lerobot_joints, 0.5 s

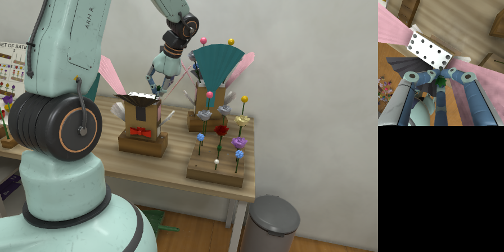R joints 48 16 110 32 53 51, 353 -274 212, 25 23 -94, -45 -83 -32, 0, tips 0 -9 144, 7 4 143, -5 3 143. Torso joints 273. Base. Camera -524 -73 570, 83 -31 -47, -31 -95 7
{"j1.pos": 48.2, "j2.pos": 16.4, "j3.pos": 109.7, "j4.pos": 32.5, "j5.pos": 53.4, "j6.pos": 50.9, "grip.pos": 0, "thumb_x.pos": 0.0, "thumb_y.pos": -9.1, "thumb_z.pos": 143.7, "index_x.pos": 7.1, "index_y.pos": 4.1, "index_z.pos": 143.2, "middle_x.pos": -5.5, "middle_y.pos": 3.2, "middle_z.pos": 142.9, "t1.pos": 273.3, "forward.pos": 0.0, "left.pos": 0.0, "turn_left.pos": 0.0}

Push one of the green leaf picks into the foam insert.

{"j1.pos": 47.5, "j2.pos": 17.4, "j3.pos": 110.3, "j4.pos": 33.2, "j5.pos": 51.8, "j6.pos": 50.4, "grip.pos": 0, "thumb_x.pos": 0.0, "thumb_y.pos": -3.4, "thumb_z.pos": 140.9, "index_x.pos": 0.2, "index_y.pos": -0.2, "index_z.pos": 139.4, "middle_x.pos": -0.7, "middle_y.pos": 0.8, "middle_z.pos": 140.1, "t1.pos": 273.2, "forward.pos": 0.0, "left.pos": 0.0, "turn_left.pos": 0.0}
